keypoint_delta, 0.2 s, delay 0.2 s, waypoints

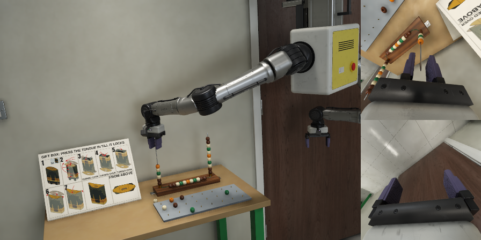R 692 653 1823, 0 100 0, -99 0 14, 94. L -165 504 1584, 0 100 0, -86 0 51, 27. Base. Camera 1503, -2 24 97, 100 9 0

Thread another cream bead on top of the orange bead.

R500500500501499501500500499 L495500490494500504506500496 B500500499
